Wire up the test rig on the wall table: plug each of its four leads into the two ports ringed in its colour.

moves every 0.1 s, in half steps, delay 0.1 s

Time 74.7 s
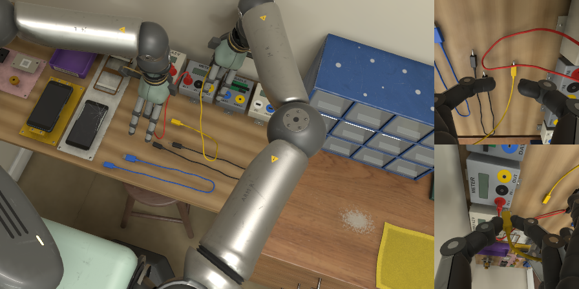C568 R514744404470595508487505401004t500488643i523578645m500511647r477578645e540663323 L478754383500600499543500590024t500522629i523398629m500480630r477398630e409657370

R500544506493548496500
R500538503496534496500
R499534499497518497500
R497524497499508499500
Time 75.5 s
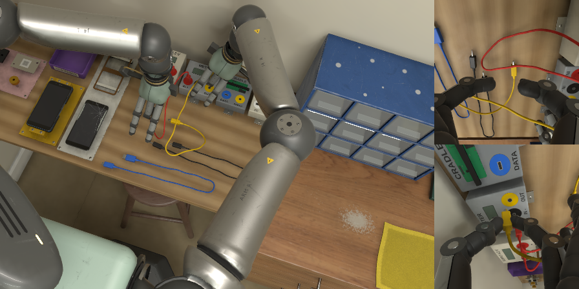C568 R515758406477597512451500413004t500488643i523578645m500511647r477578645e540672324 L478755383500600500543500590024t500522629i523398629m500480630r477398630e410657370

hold
L496498498
R496496498
hold
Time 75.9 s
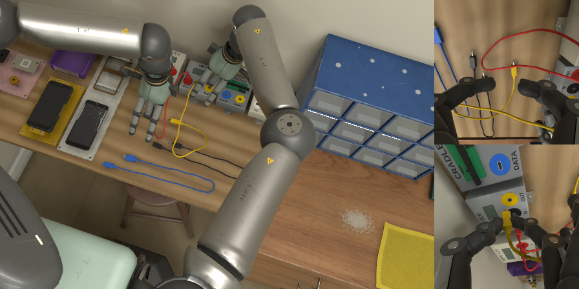C568 R515758406477597512451500413004t500488643i523578645m500511647r477578645e540672324 L478755383500600500543500590024t500522629i523398629m500480630r477398630e410657370

hold
hold
hold
hold
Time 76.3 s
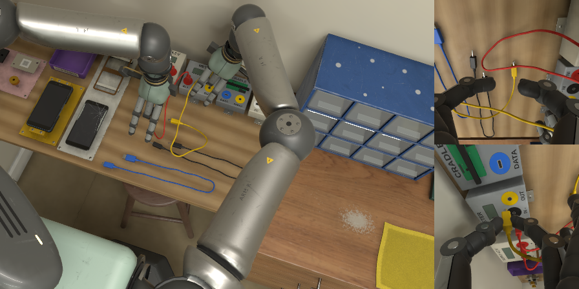C568 R514758406477597512451500413004t500488643i523578645m500511647r477578645e539672325 L478755383500600500543500590024t500522629i523398629m500480630r477398630e410657370

hold
hold
R499512490493500501500
R500524486487500504500
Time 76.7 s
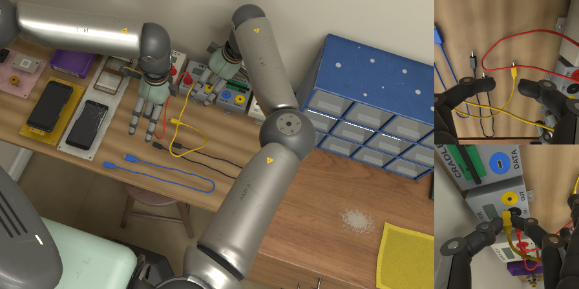C568 R514758406477597512451499413004t500488643i523578645m500511647r477578645e539672325 L478755383500600500543500590024t500522629i523398629m500480630r477398630e410657370

R499522490491500503500 L497498500
R499512493
R497508494
R494506497
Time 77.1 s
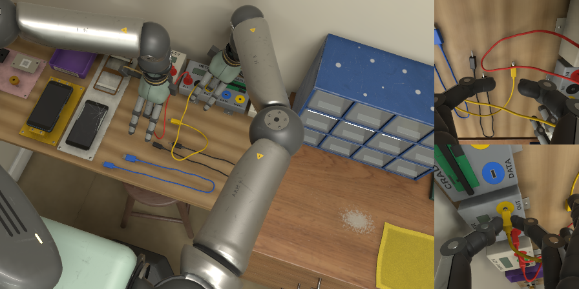C568 R515762405476597506451494413004t500488643i523578645m500511647r477578645e535674327 L478755383500600500543500590024t500522629i523398629m500480630r477398630e410657370

hold
hold
hold
hold
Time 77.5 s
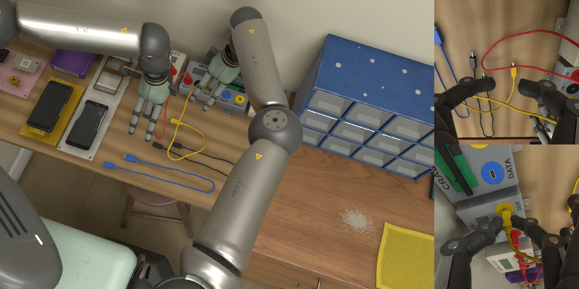C568 R514763405476597507451494413004t500488643i523578645m500511647r477578645e535675327 L478754383500600500543500590024t500522629i523398629m500480630r477398630e410657370

hold
hold
R496500498
R494504500
R492506500
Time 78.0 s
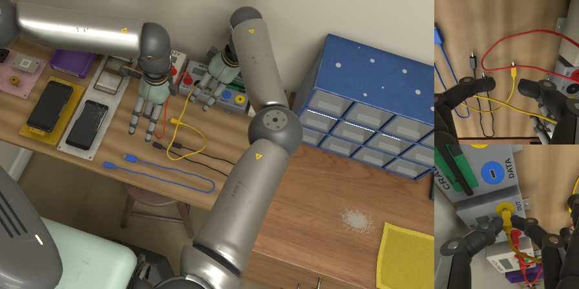C568 R514763405476597507451494413004t500488643i523578645m500511647r477578645e534675327 L478754383500600500543500590024t500522629i523398629m500480630r477398630e410657370

R492506500
R494506497
R500508494
R503510494
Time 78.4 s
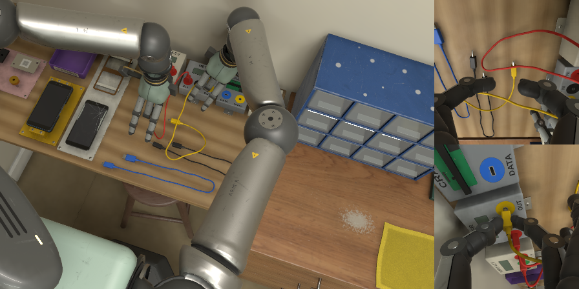C568 R513765406476597507451494413004t500489643i523578645m500511647r477578645e533676328 L478754383500600500543500590024t500522629i523398629m500480630r477398630e410657370

R502514496
R499512496
hold
hold
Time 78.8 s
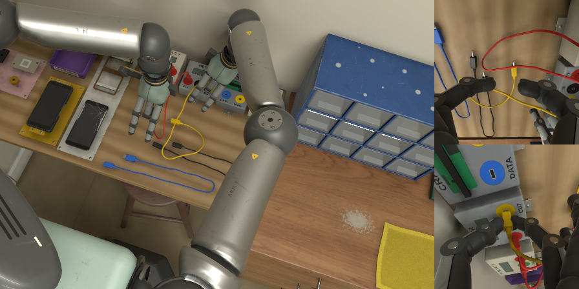C568 R513765405476597507452494413004t500489643i523578645m500511647r477578645e533676328 L478754383500600500543500590024t500522629i523398629m500480630r477398630e410657370

hold
hold
hold
hold
R500516497496500501500
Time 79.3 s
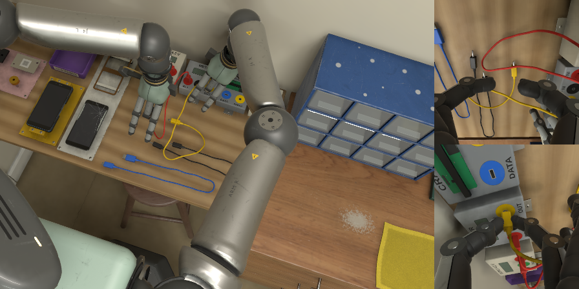C568 R513765405476597507451494413004t500489642i523578645m500511647r477578645e533677328 L478754383500600500543500590024t500522629i523398629m500480630r477398630e410657370

R501520499494500503500
R500524497
R502528496
R502524496
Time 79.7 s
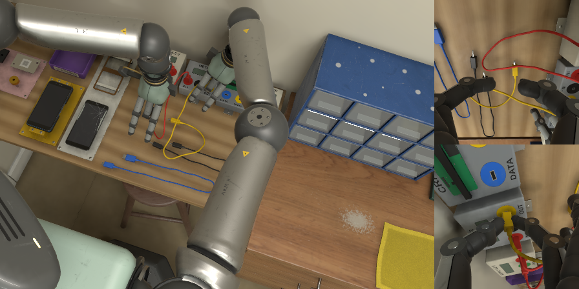C568 R514767406474596505452491413004t500490642i523578645m500512647r477578645e529678330 L478754383500600500543500590024t500522629i523398629m500480630r477398630e410657370

hold
hold
hold
hold
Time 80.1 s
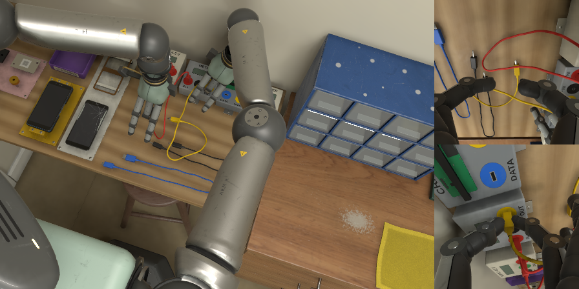C568 R514767406474596505452491413004t500490642i523578645m500512647r477578645e528678330 L478754383500600500543500590024t500522629i523398629m500480630r477398630e410657370

hold
hold
hold
hold
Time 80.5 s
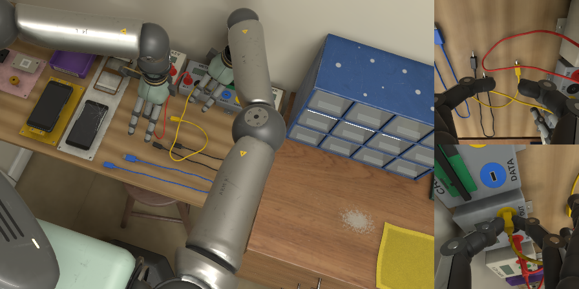C568 R514767406474596505452491413004t500490642i523578645m500512647r477578645e528678330 L478754383500600500543500590024t500522629i523398629m500480630r477398630e410657370

hold
hold
hold
hold
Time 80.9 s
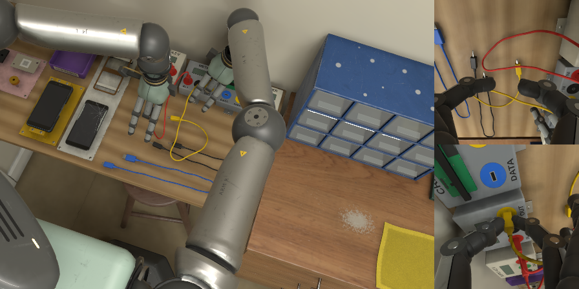C568 R514767406474596505452491413004t500490642i523578645m500512647r477578645e528678330 L478754383500600500543500590024t500522629i523398629m500480630r477398630e410657370

hold
hold
hold
hold
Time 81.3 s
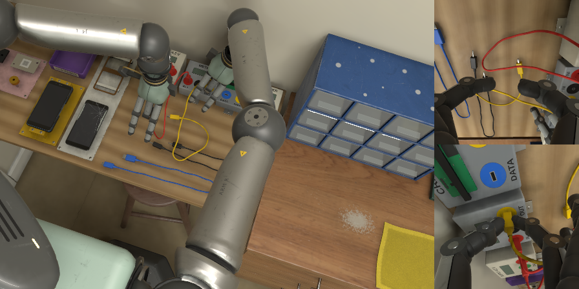C568 R514767406474596505452491413004t500490642i523578645m500512647r477578645e528678330 L478754383500600500543500590024t500522629i523398629m500480630r477398630e410657370

hold
hold
hold
hold
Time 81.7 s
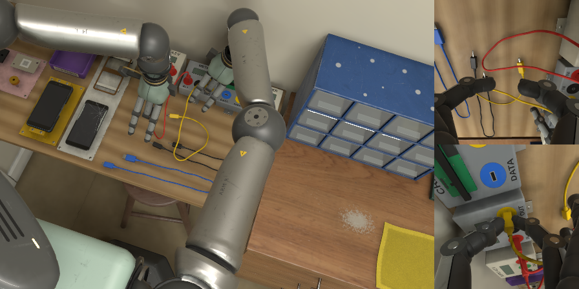C568 R514767406474596505452491413004t500490642i523578645m500512647r477578645e528678330 L478754383500600500543500590024t500522629i523398629m500480630r477398630e410657370

hold
hold
hold
hold
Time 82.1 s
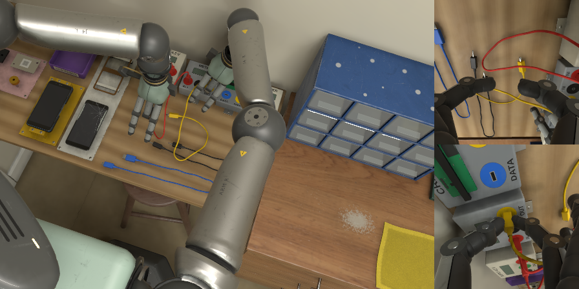C568 R514767406474596505452491413004t500490642i523578645m500512647r477578645e528678330 L478754383500600500543500590024t500522629i523398629m500480630r477398630e410657370

hold
hold
hold
hold
